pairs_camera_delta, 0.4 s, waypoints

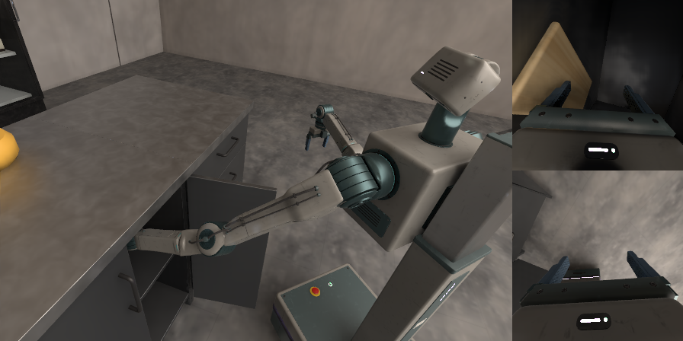R 330 -133 1544, -9 81 58, 89 -19 41, 110. L -637 261 1037, -97 10 23, -21 -82 -54, 100. Camera 951, 10 -81 -58

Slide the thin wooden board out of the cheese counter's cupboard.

R: position x=+0 y=+0 z=+0 rotation rx=+0.0 ry=-0.1 rz=+0.1 | L: position x=+7 y=+11 z=+4 rotation rx=+0.0 ry=-0.2 rz=+0.3
